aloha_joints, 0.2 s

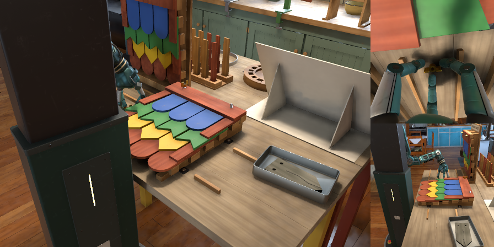R joints 57 2 99 -36 -82 -117, 212 -320 16, -1 0 -100, 52 86 0, 36, tips 0 -26 152, 23 13 153, -23 13 152. Torso joints 758. Base. Camera -787 204 633, 66 -53 -53, -62 -79 1
[0.990, 0.035, 1.720, -0.627, -1.440, -2.039, 0.25, 0.000, -0.026, 0.152, 0.023, 0.013, 0.153, -0.023, 0.013, 0.152, 0.758, 0.000, 0.000, 0.000]

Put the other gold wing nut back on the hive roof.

[0.991, 0.034, 1.721, -0.627, -1.440, -2.040, 0.18, 0.000, -0.021, 0.152, 0.018, 0.010, 0.153, -0.019, 0.011, 0.152, 0.758, 0.000, 0.000, 0.000]
